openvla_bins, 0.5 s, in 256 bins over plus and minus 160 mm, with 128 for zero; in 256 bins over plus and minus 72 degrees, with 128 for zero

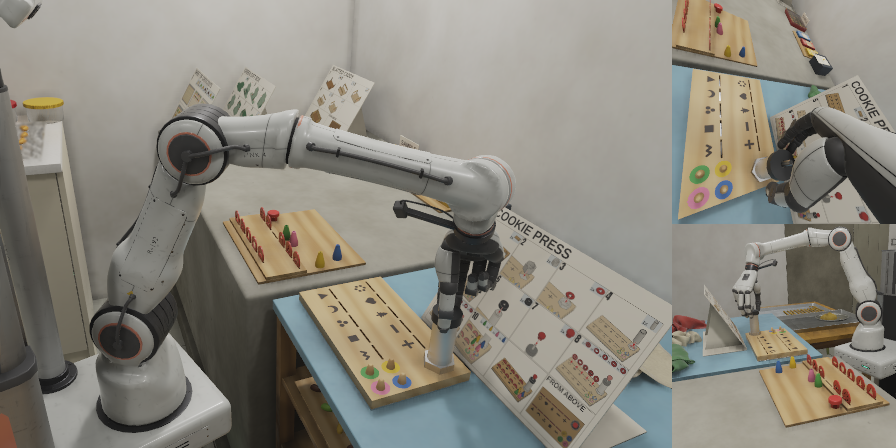R 201 159 975, -10 96 27, 29 -23 93, 65, tips 21 24 176, 34 109 178, 9 110 178, -14 57 93, -31 55 85. Base. Camera 1520, 6 -90 -44

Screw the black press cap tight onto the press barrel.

128 128 128 133 60 95 121 128 128 128 128 128 128 128 128 128 128 128 128 128 128 128 128 128 128
